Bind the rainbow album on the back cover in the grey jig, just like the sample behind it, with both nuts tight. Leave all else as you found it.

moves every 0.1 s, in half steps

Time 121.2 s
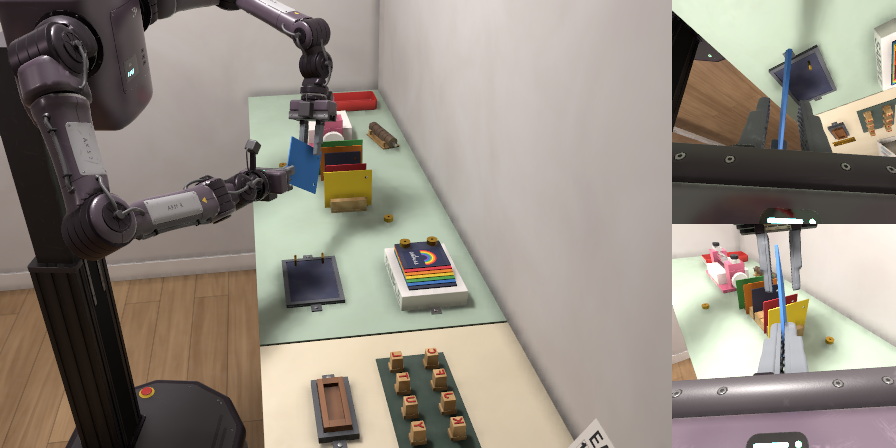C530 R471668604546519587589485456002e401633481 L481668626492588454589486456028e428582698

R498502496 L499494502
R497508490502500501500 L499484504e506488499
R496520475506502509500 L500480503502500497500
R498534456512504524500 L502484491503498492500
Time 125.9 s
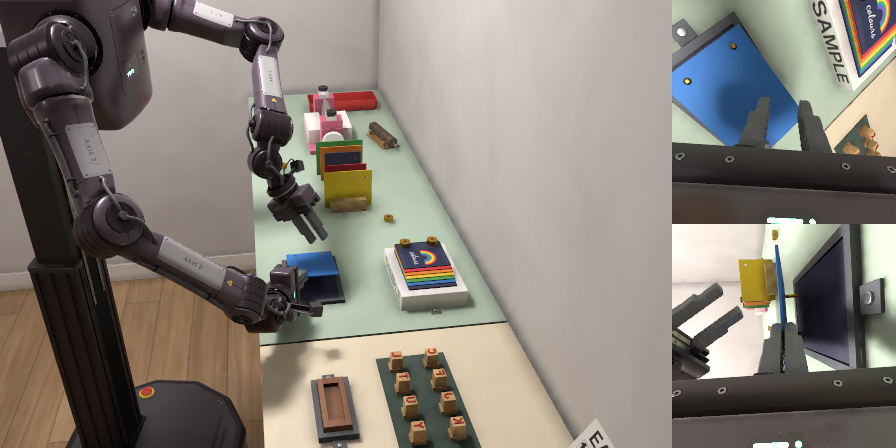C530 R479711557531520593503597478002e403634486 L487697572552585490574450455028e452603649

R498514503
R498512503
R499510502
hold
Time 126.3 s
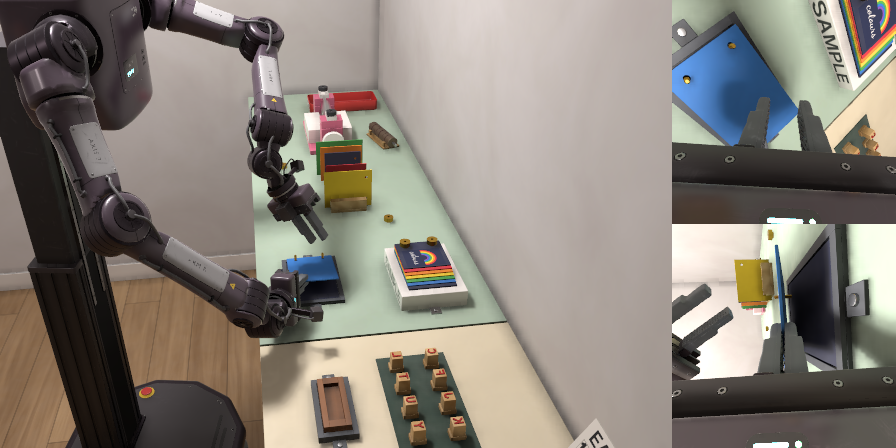C530 R479714558531520593503597478002e405635489 L487697572552585490574450455028e452603649

hold
hold
R496498502500500500515
hold
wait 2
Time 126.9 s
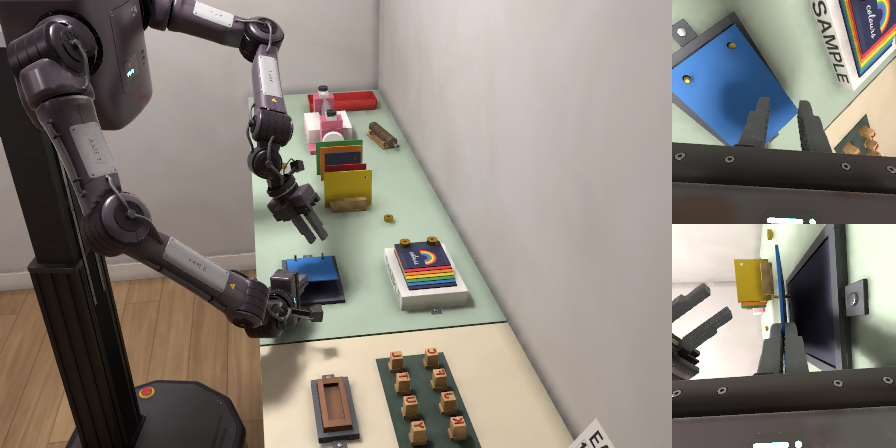C530 R479714558531520593503597478009e405635489 L487697572552585490574450455028e452603649

hold
hold
R499500502497500500500 L500498513502502501500
R498504503493500502500 L502496531503504502500
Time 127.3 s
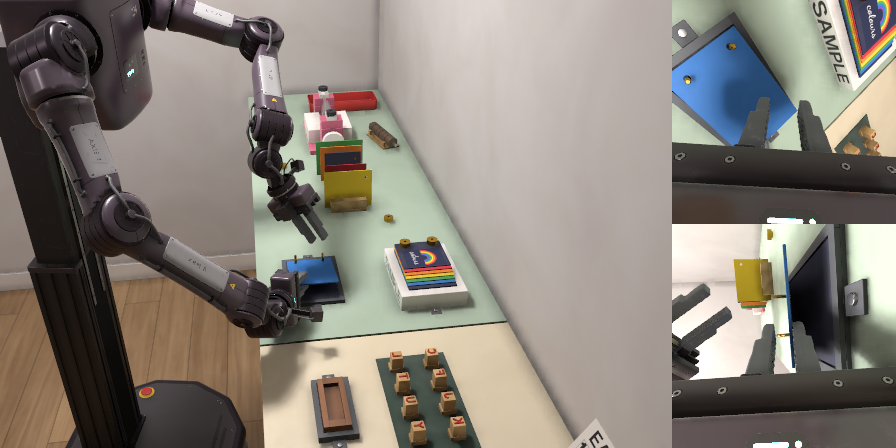C530 R479714558531521593503597477017e405635489 L488697573552585490573450454028e452603650

R498508503488500503500 L504492558506508502500
R498514506481500506500 L507490588509514504500
R498512499482500507500 L511488608512518507500e492452577
R501506486489500504500 L514486618514520508500e485448579
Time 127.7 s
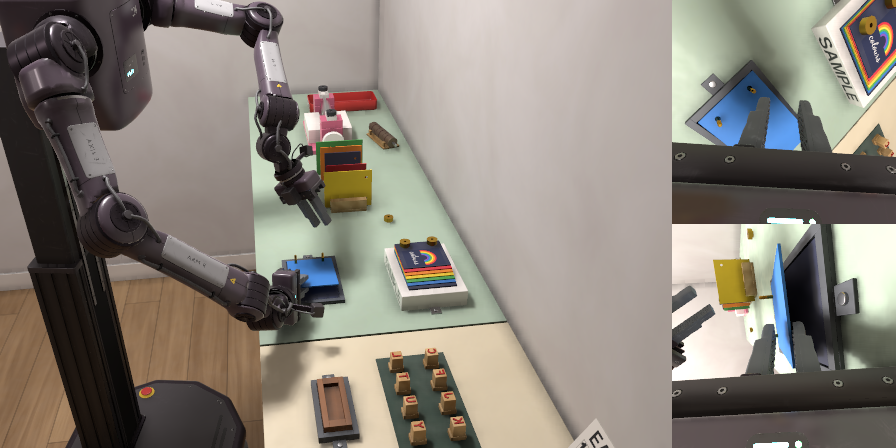C530 R479717558530533590499594466017e404635486 L490695590548587491570456444028e451596664

R502500471494500501500 L512486620515522506500e477450578
R503492462 L512486620515522506500e469454577
R499476464 L512486617512520507500e464460568
R495452474498500496500 L512486617511520508500
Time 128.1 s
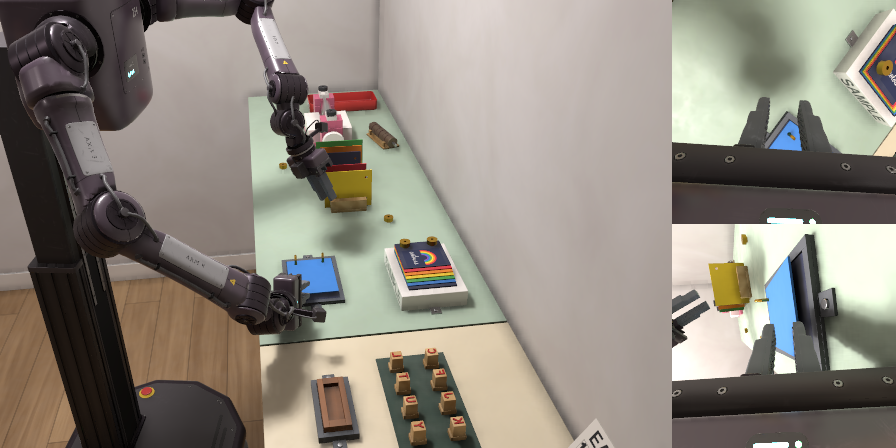C530 R480715550530535589499593464017e404632482 L493692616542591493562466429028e444585681

R490438497496496485500 L512486620512522507500
R485432524492492467500 L510486620512522507500
R479432547489488452500e471480468 L510486620513520510500e451490548
R477434558486486442500 L514486621513520510500e457492540
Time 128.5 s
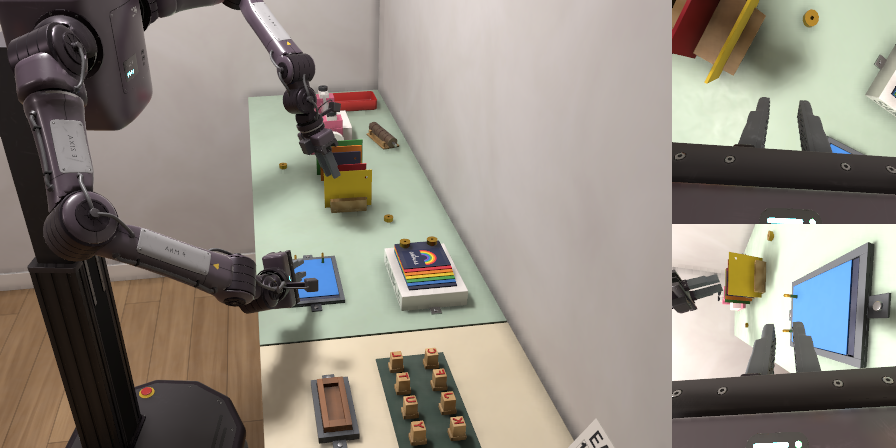C530 R478703553532534588516590460017e396627474 L495689639536593495552475418028e433580694

R476434562484486438500 L515488619511522508500e461490535
R477434563484486438500 L514486618510522507500e462496527
R476436565483486437500 L511486618511522508500
R476436562483488437500 L511486618511522508500
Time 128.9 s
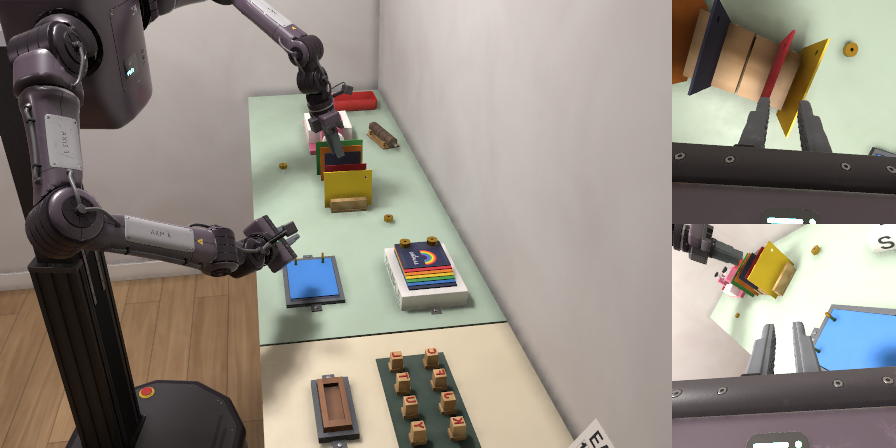C530 R473688567537528588559567454017e393624470 L499687666529596497540485409028e424578701

R475438564481490438500 L512486617510524507500
R476436562480490437500 L513484615508524509500
R476436562479492439500 L512484614510522510500
R478436559479492439500 L511486611508522509500
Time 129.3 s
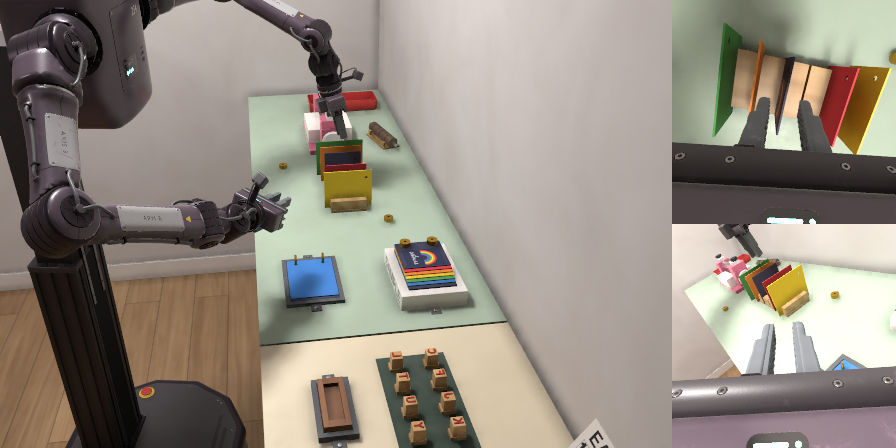C530 R467673583543522587586518453017e392624470 L502684695521598500522495402028e423577702

R479446552481494448500 L511498596508518506500
R484460538486496462500 L507516568506514505500
R489474522491496476500 L501526538505508504500
L500524513
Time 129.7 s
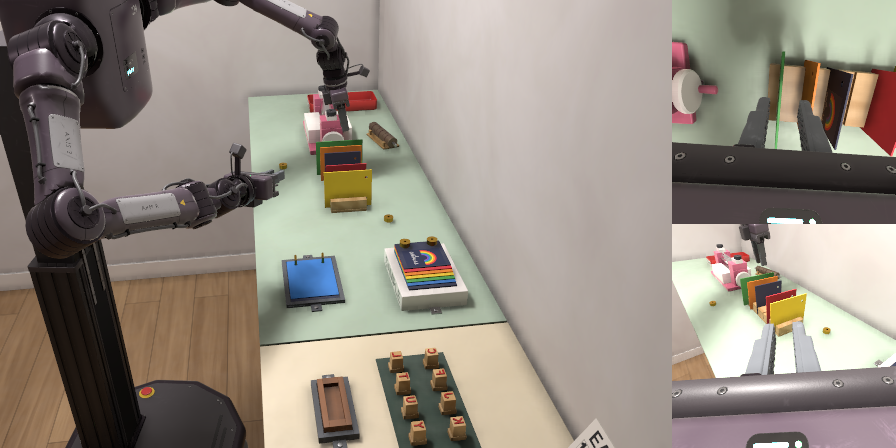C530 R464664592546519587589486456017e393625471 L504687712517599501511500401028e427579698

L497518500
hold
hold
hold
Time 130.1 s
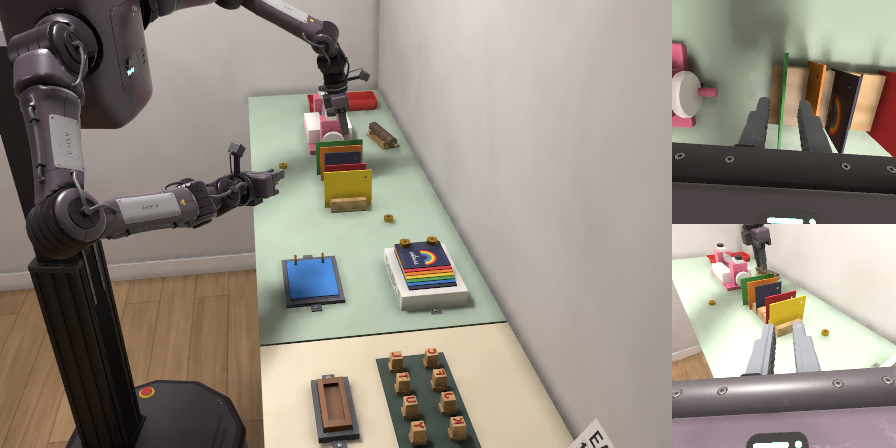C530 R464664592546519587589486456017e393625471 L504689712517598502511500401028e428581698

hold
hold
L498498496
R498500496 L498496493
hold
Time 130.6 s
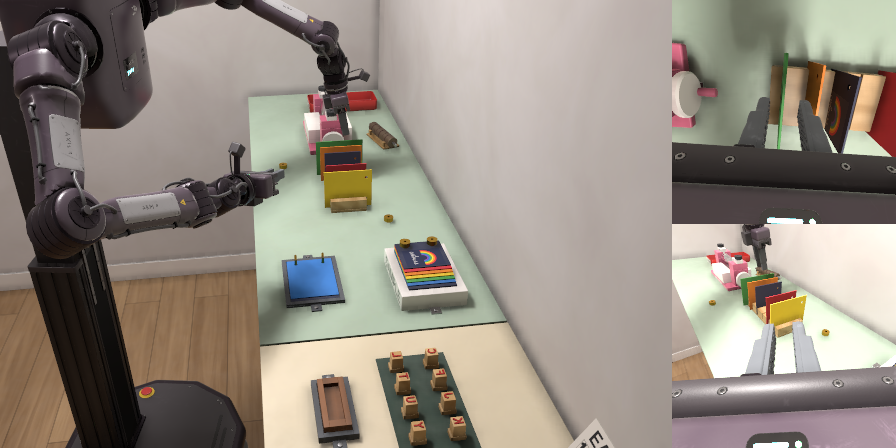C530 R464664592546519587589486456017e393625471 L504689712517598502511500401028e428581698

hold
hold
R498498496501500498511 L498510499
L497524498
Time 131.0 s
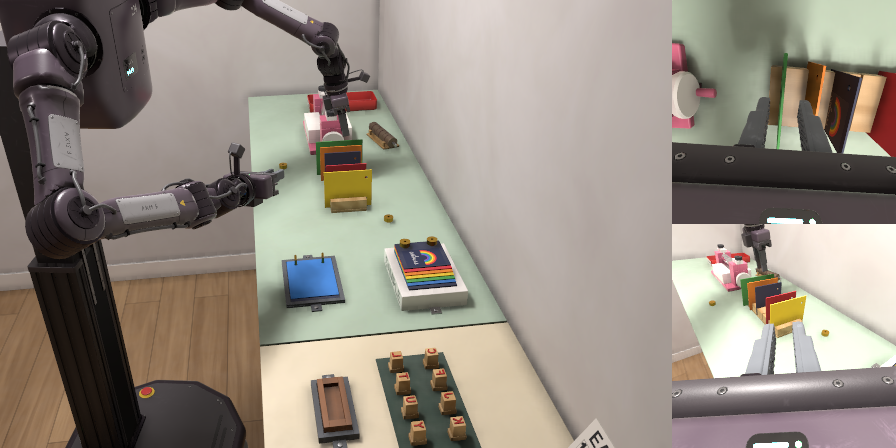C530 R464664591546518587589485456017e393625471 L504691712517598502511500401028e429581697

L496536495
R498500499 L498542496
L497538498
L497528498
